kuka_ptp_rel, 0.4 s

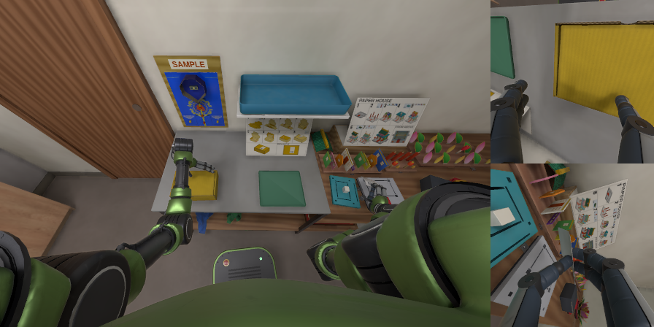R joints 71 4 89 24 -68 -45, 382 -701 952, 83 -48 -28, 24 -14 96, 0, tips 0 -7 145, 12 7 146, -12 7 146. L joints 0 18 82 -17 -99 -97, 578 195 923, -3 -39 -92, 6 92 -39, 126, tips 0 75 145, 12 -74 147, -12 -74 146. Torso joints 733. Base. Head -6 57. Camera 103 -7 1725, 54 -5 -84, -10 -99 0

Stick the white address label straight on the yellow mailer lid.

R: PTP_REL {A1 0.01, A2 0.03, A3 -0.05, A4 0.01, A5 0.01, A6 -0.01}
R: GRIP(0.1)
SET_base({forward 12.1, left 114.0, turn_left 0.09})
